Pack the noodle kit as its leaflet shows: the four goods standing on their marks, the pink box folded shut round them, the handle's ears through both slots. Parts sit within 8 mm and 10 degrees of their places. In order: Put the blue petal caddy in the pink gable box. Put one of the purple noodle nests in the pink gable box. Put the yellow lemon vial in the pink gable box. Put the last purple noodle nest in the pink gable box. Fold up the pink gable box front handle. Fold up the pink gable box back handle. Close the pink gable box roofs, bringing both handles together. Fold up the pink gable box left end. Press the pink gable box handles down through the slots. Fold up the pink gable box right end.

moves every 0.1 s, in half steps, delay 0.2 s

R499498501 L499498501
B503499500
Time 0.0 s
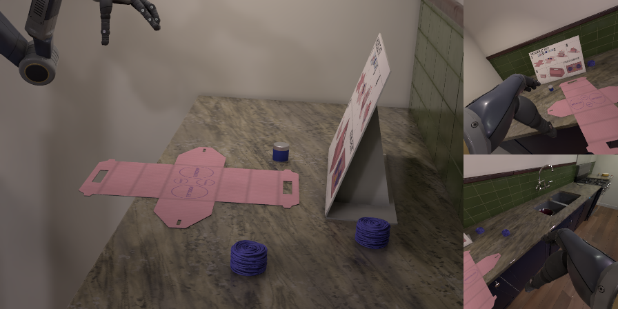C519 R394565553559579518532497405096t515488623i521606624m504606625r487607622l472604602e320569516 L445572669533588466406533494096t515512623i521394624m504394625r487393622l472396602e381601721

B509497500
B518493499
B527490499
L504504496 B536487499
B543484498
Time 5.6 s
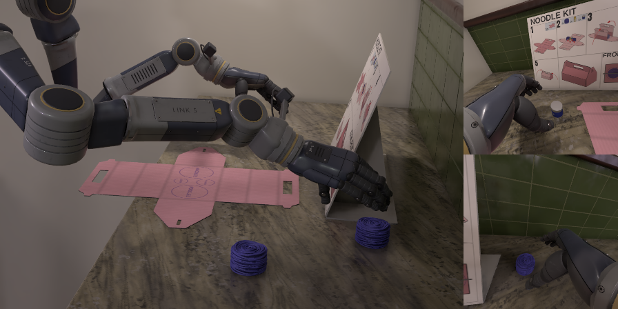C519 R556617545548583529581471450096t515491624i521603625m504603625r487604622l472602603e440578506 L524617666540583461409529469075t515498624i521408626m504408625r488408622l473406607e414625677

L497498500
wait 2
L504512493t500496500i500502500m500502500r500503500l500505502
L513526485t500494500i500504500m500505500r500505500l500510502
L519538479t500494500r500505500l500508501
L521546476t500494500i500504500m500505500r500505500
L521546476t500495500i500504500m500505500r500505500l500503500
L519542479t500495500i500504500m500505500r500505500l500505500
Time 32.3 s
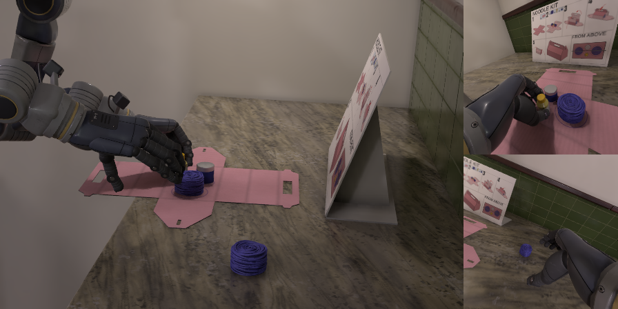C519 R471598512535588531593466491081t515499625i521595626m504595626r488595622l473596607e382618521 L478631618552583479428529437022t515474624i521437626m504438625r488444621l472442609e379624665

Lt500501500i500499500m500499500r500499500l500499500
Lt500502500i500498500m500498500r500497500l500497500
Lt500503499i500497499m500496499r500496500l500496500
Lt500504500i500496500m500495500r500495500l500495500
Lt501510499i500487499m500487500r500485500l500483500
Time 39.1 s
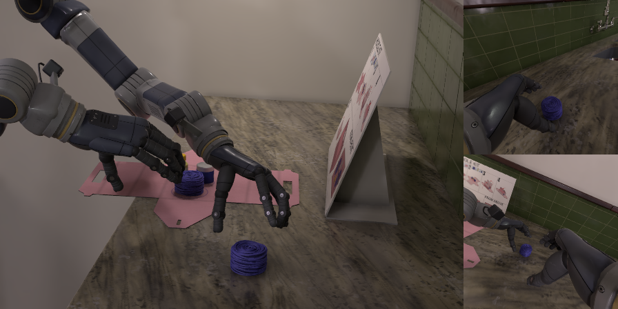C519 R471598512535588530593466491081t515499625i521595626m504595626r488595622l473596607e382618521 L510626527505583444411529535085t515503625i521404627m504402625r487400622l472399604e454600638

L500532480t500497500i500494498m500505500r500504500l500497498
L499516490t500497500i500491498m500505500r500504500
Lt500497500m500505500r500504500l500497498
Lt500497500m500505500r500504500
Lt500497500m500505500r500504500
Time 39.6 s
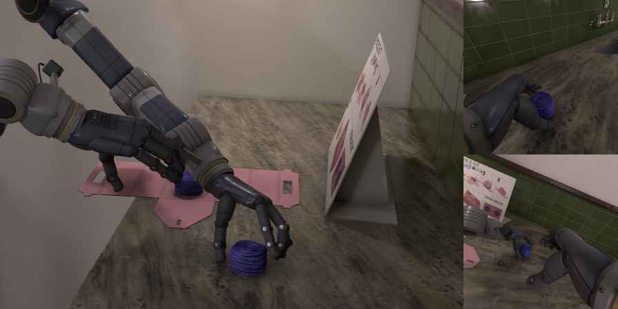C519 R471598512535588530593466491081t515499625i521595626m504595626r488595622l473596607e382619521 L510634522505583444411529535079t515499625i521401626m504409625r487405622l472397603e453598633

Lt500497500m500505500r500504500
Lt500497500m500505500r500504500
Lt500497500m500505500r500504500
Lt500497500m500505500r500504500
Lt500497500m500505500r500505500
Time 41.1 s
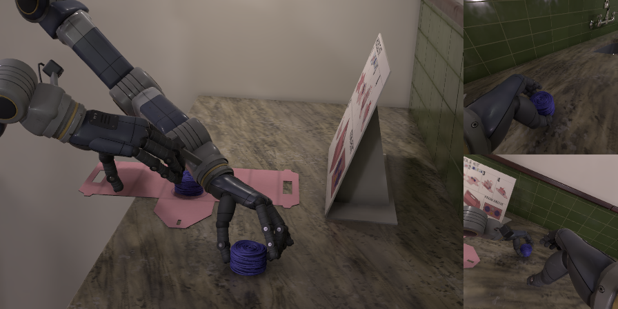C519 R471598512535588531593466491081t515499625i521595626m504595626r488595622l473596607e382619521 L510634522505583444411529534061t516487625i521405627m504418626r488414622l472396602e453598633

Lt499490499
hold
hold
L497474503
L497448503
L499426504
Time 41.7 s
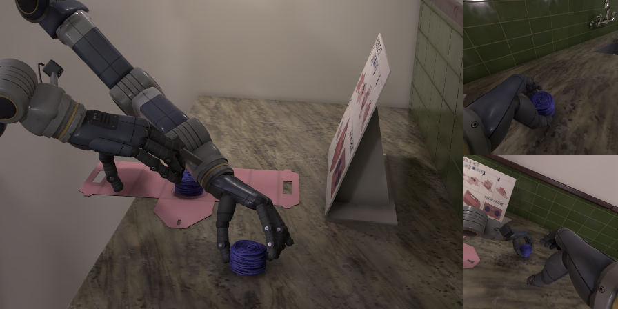C519 R471598512535588531593466491081t515499625i521595626m504595626r488595622l473596607e382619521 L510633522505583444411529534060t516488625i521407627m504419626r488416622l472396602e454598633

L497416511
L491418537e521492533
L484434564e515508555
L478464589500500500500e501530572
L474488602e485544582
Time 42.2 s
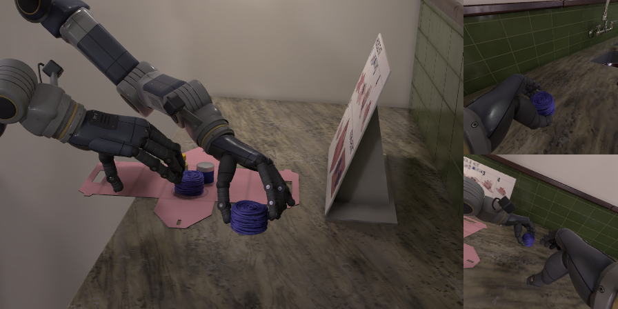C519 R471598512535588531593466491081t515499625i521595626m504595626r488595622l473596607e382619521 L510615525505583444411529534060t516488625i521407627m504419626r488416622l472396602e457595637

L474500607500498500500e474548582
L474500607e466544579
L472502606e457542576
L472502606e450540572
L474502607501500501500e443538568
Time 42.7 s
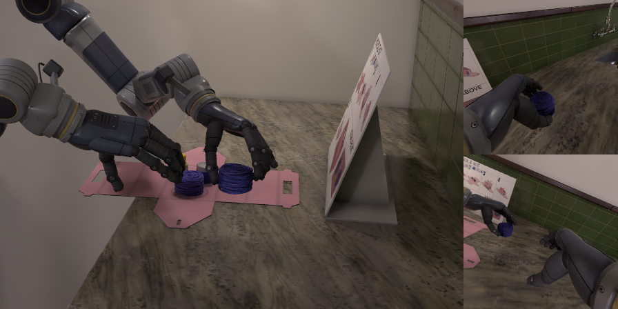C519 R471598512535588531593466491081t515499625i521595626m504595626r488595622l473596607e382619521 L504610552507582444410530533060t516488625i521407627m504419626r488416622l472396602e452607658

L474502607e436534560
L474502607500498500500e428532555
L474502607
L474502607
L475502606501500501500
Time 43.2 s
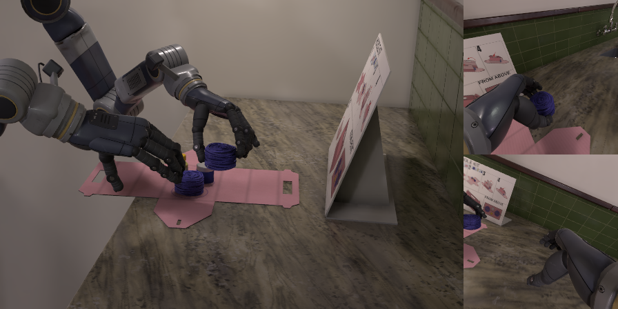C519 R471598512535588531593466491081t515499625i521595626m504595626r488595622l473596607e382618521 L497610584508582444410530531060t516488625i521407627m504419626r488416622l472396602e430619678

L475502606
L475502606501498501500
L474504604
L474510604
L477524593
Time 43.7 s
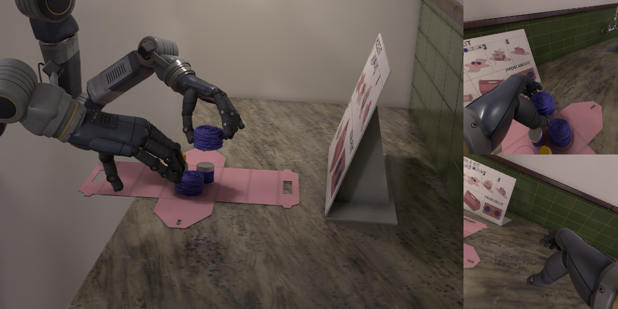C519 R471598512535588531593466491081t515499625i521595626m504595626r488595622l473596607e382618521 L491611610509583444410530530060t516488625i521407627m504419626r488416622l472396602e410625678

L483536576500500500500
L486540554
L490534535
L494518517
hold
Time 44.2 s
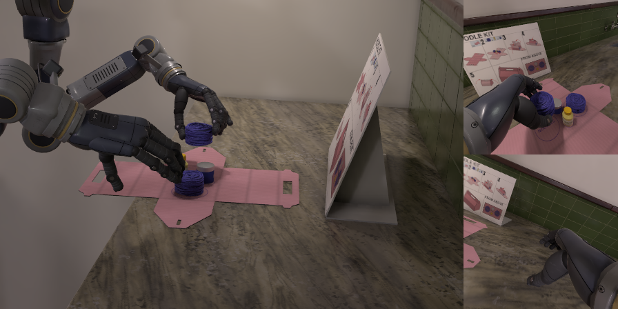C519 R471598512535588530593466491081t515499625i521595626m504595626r488595622l473596607e382618521 L485618633509582444410530530060t516488625i521407627m504419626r488416622l472396602e395627658

L497500503
hold
L499502501
L500518497
L499536493
L499546493e488492445
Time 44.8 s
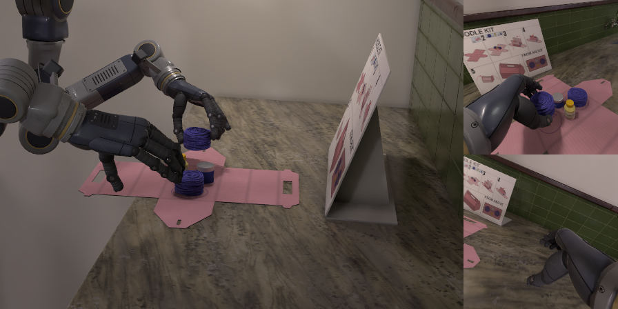C519 R471598512535588530593466491081t515499625i521595626m504595626r488595622l473596607e382618521 L485620634509583444409530530060t516488625i521407627m504419626r488416622l472396602e395627657

L499546493e490492448
L499540496
L497532500
L497516503
L497504503
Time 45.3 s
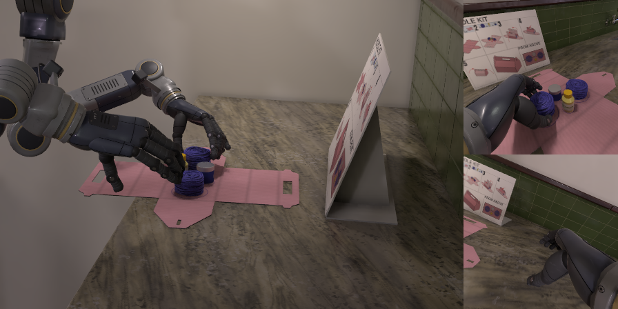C519 R471598512535588531593466491081t515499625i521595626m504595626r488595622l473596607e382619521 L485631632509582444409530530060t516488625i521407627m504419626r488416622l472396602e392625645

hold
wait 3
Lt499492499m500508498l500501501
Lt500497500m500503500l500500501
Lt500501500i500499500m500499500r500499500
Lt500502500i500498500m500498500r500497500l500499499
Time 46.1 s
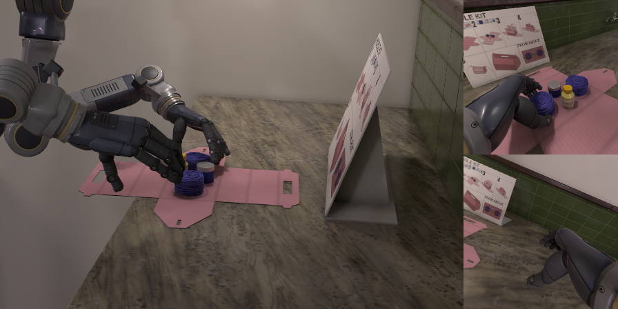C519 R471598512535588530593466491081t515499625i521595626m504595626r488595622l473596607e382619521 L485633632509583444409530530060t516488625i521407627m504419626r488416622l472396602e391625643

Lt500503500i500496500m500497500r500496500l500500499
Lt500504500i500496499m500496500r500495500l500500499
L499500501t500512500i500494498m500486499r500489500l499498499
Lt499511500i500493498m500488499l499496498
Lt499510500
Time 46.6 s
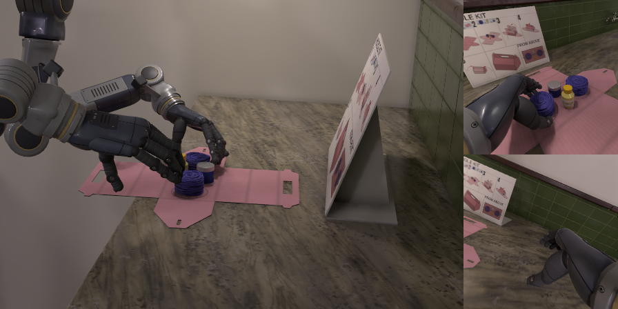C519 R471598512535588530593466491081t515499625i521595626m504595626r488595622l473596607e382619521 L485633632509583444409530530067t516491625i521403627m504415626r488413622l473399604e391625643

Lt498508499i500499500
Lt498508499i500503501
Lt497508498i500505500l500501501
L499500504t497508498i500506500l500503501
L497486508t497508498l500504502
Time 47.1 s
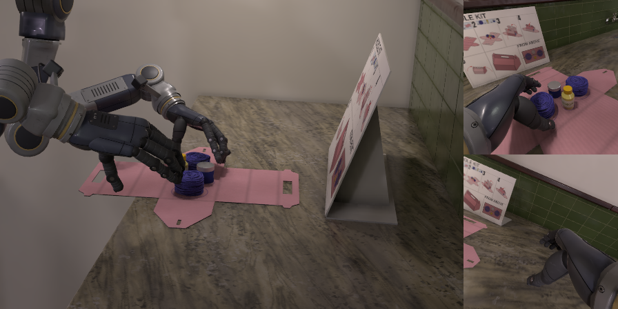C519 R471598512535588530593466491081t515499625i521595626m504595626r488595622l473596607e382619521 L485633632508583444409530530084t517500625i521398626m504404625r488403622l472396602e391625643

L497468511t497506499l500504502
L497450514t499499500l500504502
L496438516t501496501l500504502
L494434514l501503502
L497440511l501502501
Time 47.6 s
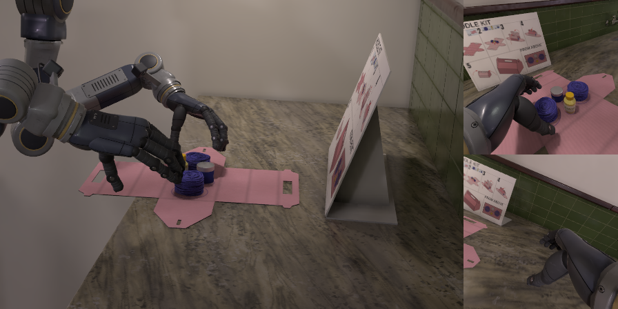C519 R471598512535588531593466491081t515499625i521595626m504595626r488595622l473596607e382619521 L485623635509583445409530530087t514505624i521404625m504404625r488403622l472402605e394627653

L499452507l500501500
L499464504t500499500l500499500
L497480503l500499500
Ll500501501
Ll500499500
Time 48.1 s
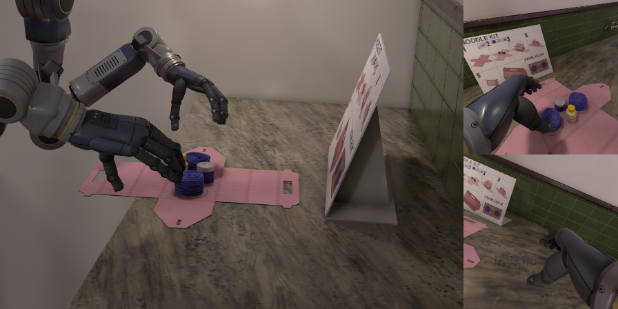C519 R471598512535588530593466491081t515499625i521595626m504595626r488595622l473596607e382619521 L485612636509583445409530530084t515503624i521404625m504404625r488403622l472403606e398627668

Ll500499500
hold
L499500501
hold
L499502501
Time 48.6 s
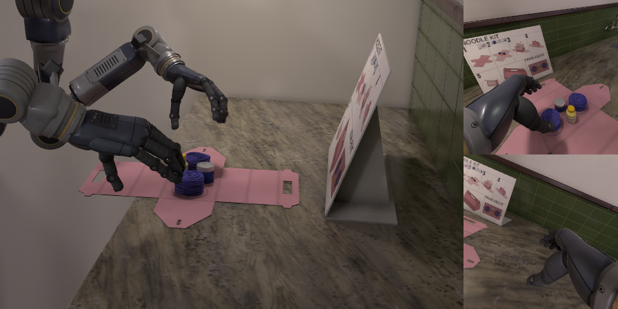C519 R471598512535588530593466491081t515499625i521595626m504595626r488595622l473596607e382619521 L485612636509583444409530530084t515503624i521404625m504404625r488403622l472403606e398627668

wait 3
Lm500501500
Lt500502500i498497500m500512499r500507500l500502501
Lt500506500i496494500m501540483r500531493l502520504
Lt500508499i495492499m502547464r501551470l506547494
Lt500507499m502537453r502546452l507556468
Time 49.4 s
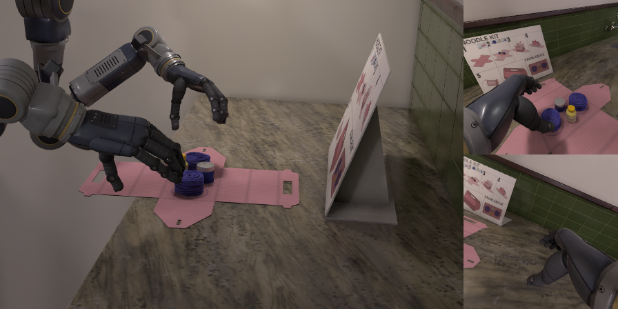C519 R471598512535588530593466491081t515499625i521595626m504595626r488595622l473596607e382619521 L485612636509583444409530530083t515503624i521403625m504406625r488404622l472403606e398627668

Li498497499r502525453l504536452
Lr501507476l501513463
Lm500501495r501501491l499499481
Ll501500496
Lr500500498l501500498
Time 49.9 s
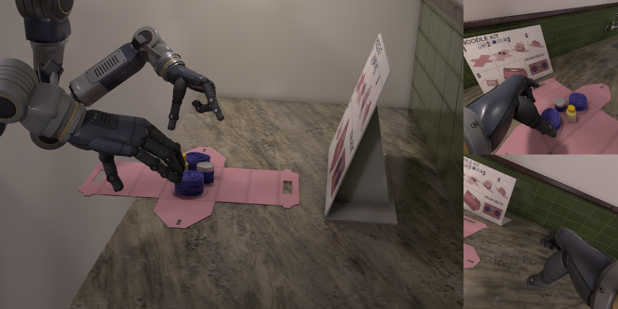C519 R471598512535588530593466491081t515499625i521595626m504595626r488595622l473596607e382619521 L485612636509583444409530530071t515512623i516395624m506456576r490460570l479462566e398627668

Lr500500498l501499499e503500494
Ll500499499e506500486
hold
Ll500500499e504500487
hold
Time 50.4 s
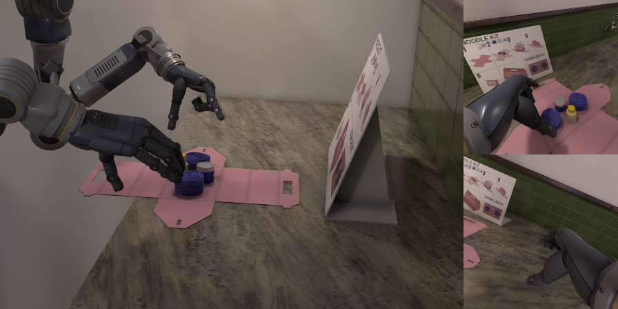C519 R471598512535588530593466491081t515499625i521595626m504595626r488595622l473596607e382619521 L485612636509583444409530530072t515512623i515394624m506457574r490460567l479461560e399627666

Le504500487
hold
hold
Le504500490
hold
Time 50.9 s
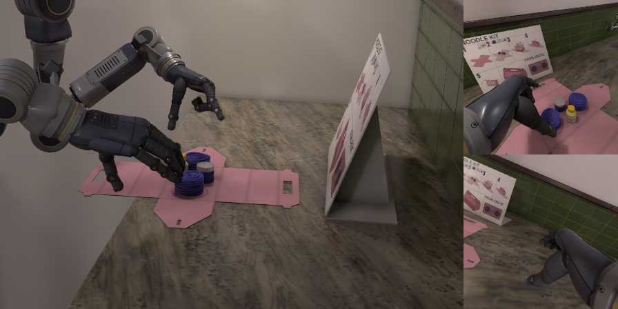C519 R471598512535588530593466491081t515499625i521595626m504595626r488595622l473596607e382619521 L485612636508583444409530530072t515512623i515394624m506457574r490460566l479461559e400628663

hold
Le503500492
hold
hold
Le503500492
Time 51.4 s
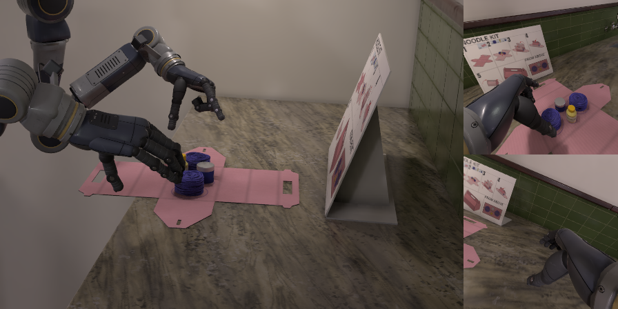C519 R471598512535588530593466491081t515499625i521595626m504595626r488595622l473596607e382619521 L485612636509583444409530530072t515512623i515394624m506457574r490460566l479461559e400628661

hold
hold
Le504500490
hold
hold
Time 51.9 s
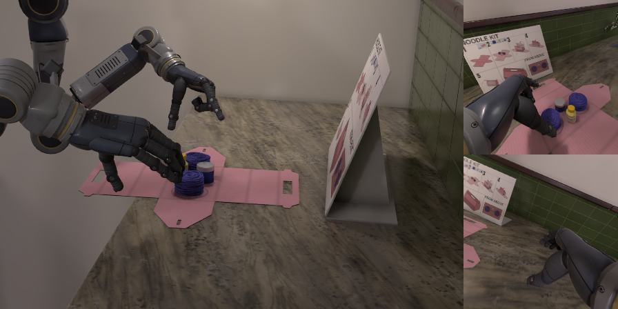C519 R471598512535588530593466491081t515499625i521595626m504595626r488595622l473596607e382619521 L485612636509583444409530530072t515512623i515394624m506457574r490460566l479461559e400628660

Le506498489
hold
Le504498487
hold
Le507498484
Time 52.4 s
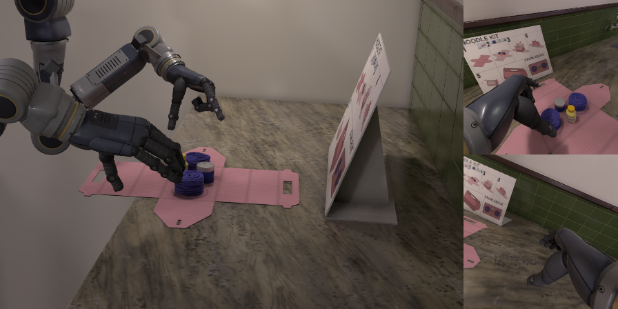C519 R471598512535588530593466491081t515499625i521595626m504595626r488595622l473596607e382618521 L485612636508583444409530530072t515512623i515394624m506457574r490460566l479461559e401628657

hold
R503500511500496500500t500503500i500496500m500496500r500495500l500488503 L496500496503498500500t500487502i499508502e500500489
R511500528500490497500 L493502493508492503500t500484501i499511502e489500500
R519504548500482494500i500496500m500496500l500490502 L489504483514486506500t500486499i500512501
R525508565501476493500t500503500i500496500m500495500r500495500l500495500 L486504477520480509500t500491493i500512495
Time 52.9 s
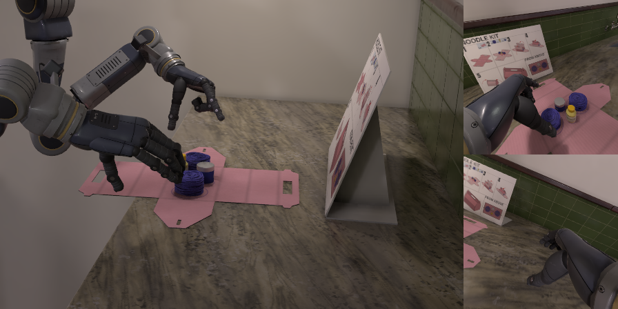C519 R471598513535588531594466492080t515499625i521594626m504594626r488594622l473593607e382619521 L485612636509583445409529530069t515510624i515396624m506457574r490460566l479461559e402627654

R531512577503470492500i500496500m500495500r500495500l500496500 L483504472524476510500t500490487i500510491
R535514584504468490500t500503500i500496500m500495500r500495500l500496500 L483504469524476510500t501490485i501513483
R535514586504468490500t500503500i500495500m500495500r500495500l500495500 L483502469524476510500t501489488i501511486
R535514586504466490500i500495500m500495500r500495500e521500499 L483502469527474510500t502487493i502510491
R535514586503466492500t500503500i500495500m500495500r500495500l500496500e523496492 L483504469527474510500i501510498
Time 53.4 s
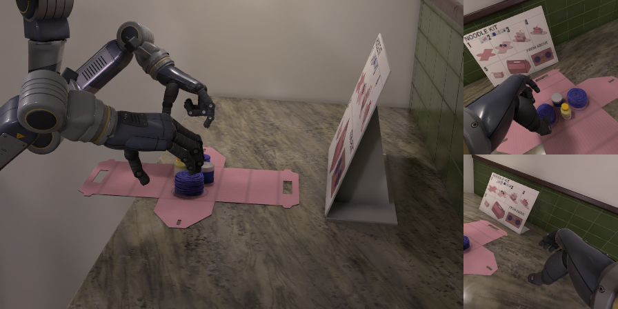C519 R479601531532585541591460513068t515504625i521587625m504587626r488586622l473581609e387620524 L481614630510593463403517517036t515488613i515418616m506457574r490460566l479461559e398627658

R535514586501468490500i500495500m500495500r500495500l500495500e530496490 L483506469525474511500t501495499i501505500
R536514588503468489500t500503500i500495500m500494500r500495500e535494490 L483504472524476510500t499500500i501505500
R536512588504468490500t500503500i500495500m500494500r500495500l500495500 L483504474524478510500t499502500i500502500
R536512588504468490500t500504500i500495500m500494500r500495500l500495500 L487504479521480507500t500501500i500502500
R535514586504468490500i500495500m500494500r500495500l500495500 L492502486514486506500t500501500e503490463
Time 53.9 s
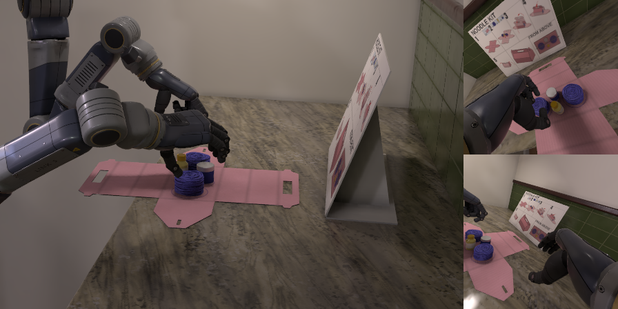C519 R490605558523581553576451542055t515508625i521579625m504578626r488578622l473573609e397619521 L476615621506599490400505494017t517476606i517431608m506457574r490460566l479461559e404626645

R536514588503468489500t500504500i500495500m500494500r500495500l500495500 L493500493508492503500t501497499i501504499m500500499r500499499l500500499e500494475
R536512588503468489500t500505500i500495500m500494500r500495500l500495500 L496500499504496501500t500499500i500501500m501500500r500499500l501500500
R536512588504468490500t500506500i500495500m500494500r500495500l500495500 Lt500496499i500504499m500500499r500500499l500500499
R536512588504468490500t500506500i500495500m500494500r500495500l500495500 Lt500498500i499498500m500500501r500500501l500500501
R535512584504468490500t500507500i500494500m500494500r500495500l500495500
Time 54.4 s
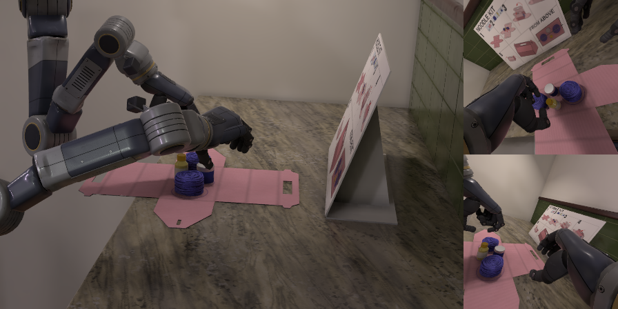C519 R499609580513578561558444559043t515513625i521572626m504569626r488571622l472566609e410615520 L475616618503600501401503484015t517475606i518434607m506457574r490460566l479461559e405625640

R532510575503472492500t500507500i500494500m500494500r500495500l500495500e575468522
R525508562501478493500t500507500i500494500m500494500r500495500l500495500e561470522
R518506547501484493500t500507500i500494500m500494500r500495500l500495500e545478523
R508502528501490496500t500507500i500494500m500494500r500495500l500495500
R501500513t500507500i500494500m500494500r500495500
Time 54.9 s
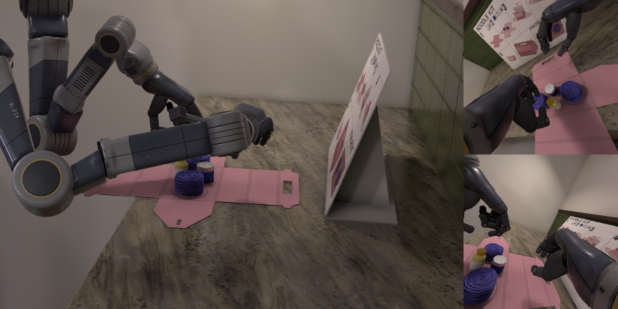C519 R509613602500576565533438571022t515524625i521563626m504559626r488562622l472557609e433606526 L475616618502600501401502484014t517473606i517432607m506457574r490460567l479461560e405625640

Rt500507499i500494499m500494499r500495500
Rt500507499i500494499r500495500
Rt500507500i500494500r500494500
Rt500505500
Rt500505500 B497501498
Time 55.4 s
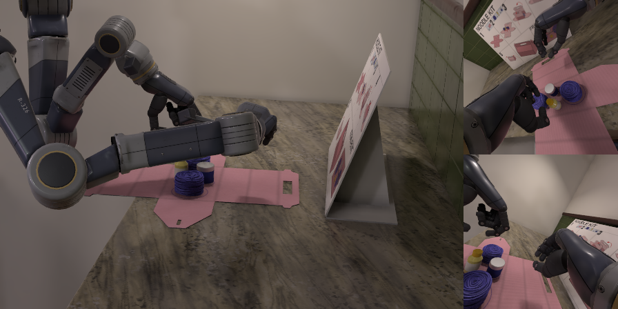C519 R510613605499575566530438572005t515533624i521554625m504551625r488556622l472553609e434606527 L475616618502600501401503484014t517473606i517432607m506457574r490460567l479461560e405625640

Rt500506500 B488505491
B475510482
Rt500503499i500498499m500499500 B463516474
Rt501507497i500495498m500498499 B453520467
Rt500504499i500497499m500499500 B447522462
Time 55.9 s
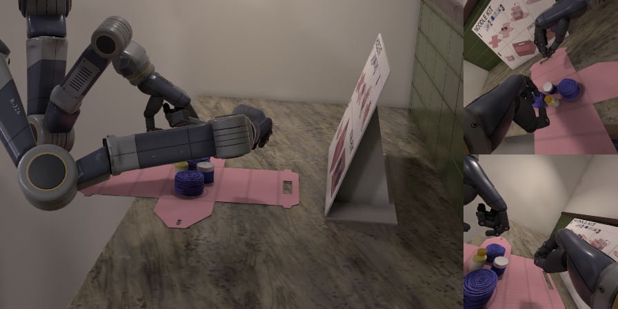C519 R504614603502575566533438571000t515540625i521552626m504551625r488551622l472553609e420606529 L469617617502600501401502488014t517473606i517432607m506457574r490460567l479461560e397625644

Rt500504499i500497499 B445523461
B447523462
B452521465
B460517471
B470513478
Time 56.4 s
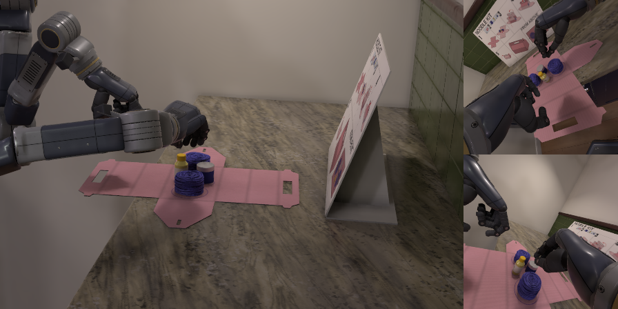C519 R473613602511575565543437565000t515541624i521551626m504550625r488551622l472553609e382606540 L441616621503600500400503502014t517473606i517432607m506457574r490460567l479461560e375624656

B482507487
hold
hold
hold
hold
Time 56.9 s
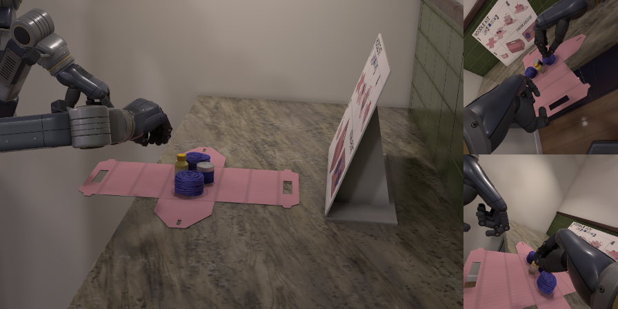C519 R461612603515576564546438563000t515541624i521551626m504550625r488551622l472553609e370605545 L431616624503600500400503508014t517473606i517432607m506457574r490460567l479461560e368624661

hold
hold
hold
hold
hold
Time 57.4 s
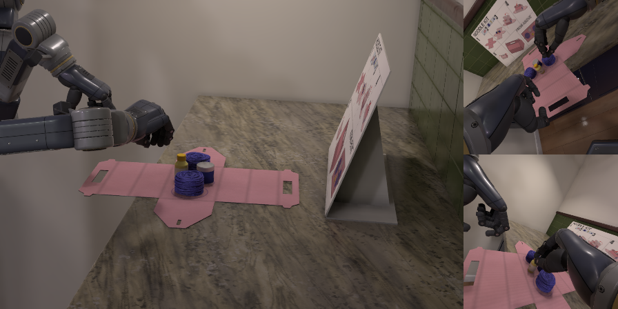C519 R462613602515575564546438563000t515541624i521551626m504550625r488551622l472553609e370606544 L431616623503600500400503508014t517473606i517432607m506457574r490460567l479461560e368625661

hold
hold
hold
hold
hold
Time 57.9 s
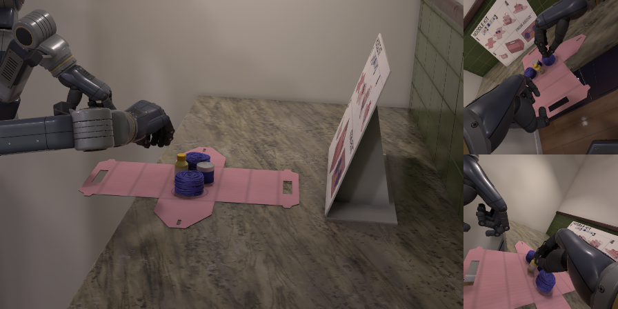C519 R462613602515575564546438563000t515541624i521551626m504550625r488551622l472553609e370606544 L431616623502600500400502508014t517473606i517432607m506457574r490460567l479461560e368625661

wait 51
R499502501 L499502501
R497516503 L497522503t500499500i500501500r500500499
R497532503 L497546503t501497499i501503499m500500498r500500498l500500499
R497542503 L497564503t500500501i500501500m500499500r500500499
R497546503 L496572501t500497500i500503499m500500499r500500499
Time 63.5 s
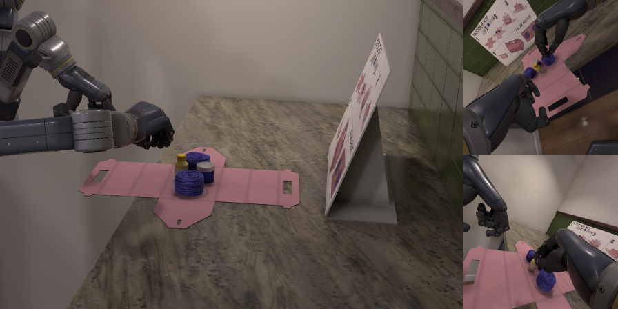C519 R462615602515575564546438563000t515541624i521551626m504550625r488551622l472553609e370606545 L431618623503600500400503508014t517473606i517432607m506457574r490460567l479461560e368625663

R497548503 L496574501t500499501i500502501m500500501r500500501l501500500
R497546503 L496570501t500499500i500502500
R497546503 L499558501
R496546501 L499542501
R497540500501500499500 L499522501
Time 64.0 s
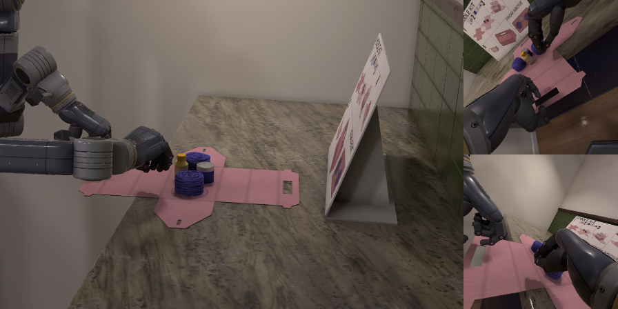C519 R462628602515575564546437563000t515541624i521551626m504550625r488551622l472553609e369610549 L431639623502600500400502508010t517471606i518435608m506457574r490460566l479461559e367627684

R499530501e503500503
R499516501
Li500500501
Rt501507498i499493498m500498499
Rt501512495i499490496m500496498
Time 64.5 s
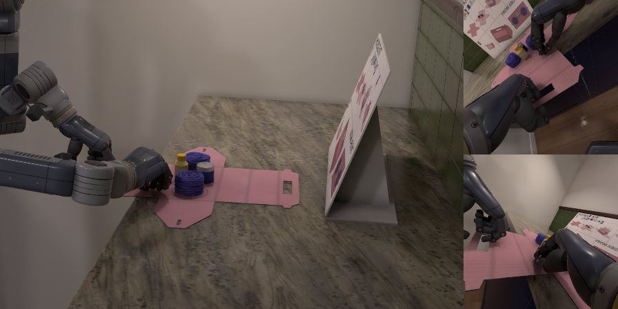C519 R462636602515575565546437562000t515543624i521552626m504550625r488551622l472553609e369610550 L431643623503600500400503508010t517471606i518436607m506457574r490460566l479461559e366627686

Rt501511495i499491496 Lt500497500i500504500
R499502501t500501498i500496498m500499499 Lt500495500i500505500
Rt500500499m500499500r500498500l500499500 Li500505500
Rt500503499i499493498m500498500r500496500l500496500 Li501505500
Rl500498500 Li500501499
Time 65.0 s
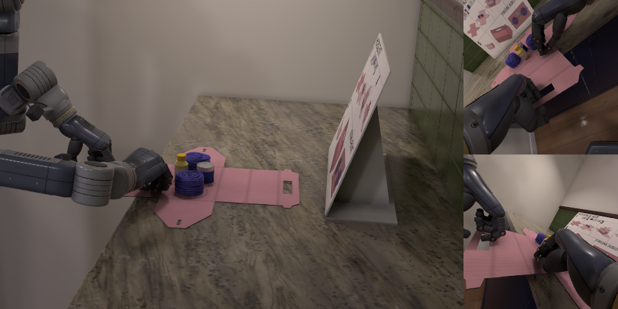C519 R462637602515575565546437562000t515544623i522552626m504550625r488551622l472553609e369610550 L431643623503600500400503508006t517469606i518438608m506457574r490460566l479461559e366627686

Rt501505499i499492497m500498499r500498499l501497500 Lt500499500
Ri499495498m500499499r500501499l501502500 Lt500498500i500500499
Lt500497500
Lt500497500
Ri499492497m500498499r500499500l500497500 Lt500497500
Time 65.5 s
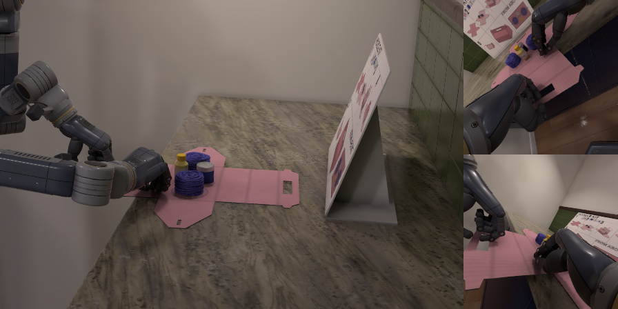C519 R462637602515575565546437562000t515544623i522552626m504549625r488550622l473552609e369610550 L431643623503600500400503508001t517464606i518439608m506457574r490460566l479461559e366627686

Rr500499500 Lt501500498i501503498
Lt501495496i501508496m500500497r500500497l500500498
Lt502490493i503513493
Lt501488494m500500497r500500497l501500497
Li502513493m500500497r500500497
Ri498495498m501499499l500504500 Lt500488493m500500497r500500497l501499498
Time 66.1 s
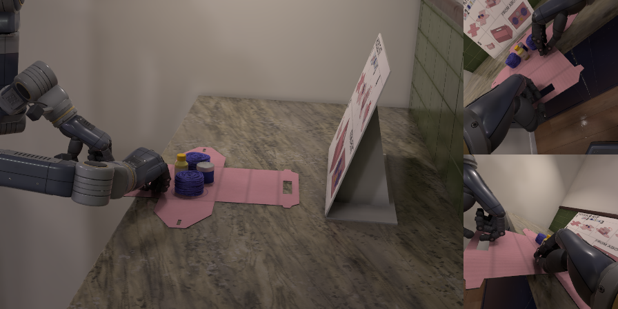C519 R462637602515575565546437562000t515543623i522551626m504549625r487550622l473548609e369610550 L431643623503600500400503508001t518464606i519440608m506456572r490460564l479461558e366627686

Ri498493498m501498500r500499500l500502500 Lm500500497r500500497l500500498
Ri499495498m500499499r500501500l500503500 Lm500500497r500500497l500500498
Rl500502500
Rm500499499 Lm500500497r500499497l500499498
Ri499494498 L499494501499500501500
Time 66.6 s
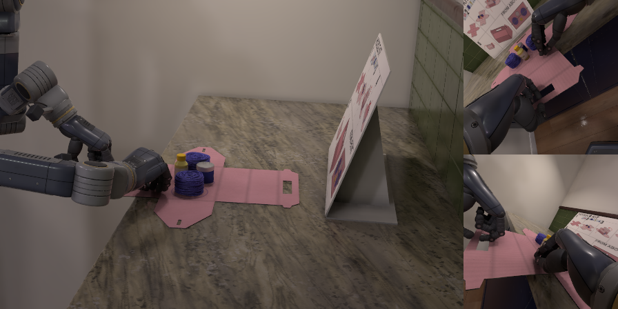C519 R462637602515575565546437562000t515544623i521552626m504549625r487550622l473551609e369610550 L431643623503600500400503508001t517464606i518440608m506456567r490460560l479461554e366627686

Rt501506498r500499499 L499486501m500500497l500499498
Rt501504499 L500476503500500503500
Rt501505498 L503472503501500504500m500499498r499499499l500499499
Rt501504499i499491497m500498499l500496500 L506466500500500506500
Ri499493497r500501501l500499500 L510462499499500504500
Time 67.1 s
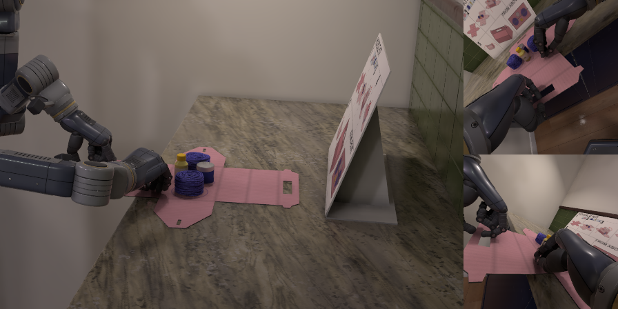C519 R462637602515575565546437562000t515544623i521553626m504550625r487549621l473553609e369611550 L431639623500600500400500508001t517464606i518440609m506456563r490459557l479459552e367627681

L516458499497500506500t503489495i503514491m500499500r500498499
Rt501505498l500502500 L524456499494500506500
Rt502505498i499492497r500499500l500502500 L528456497490500504500
Ri499490497m500497499l500499500 L530460499487500504500t501493497i501507497
Rt501503499i500491497l500497500 L534464500486498503500e512488449
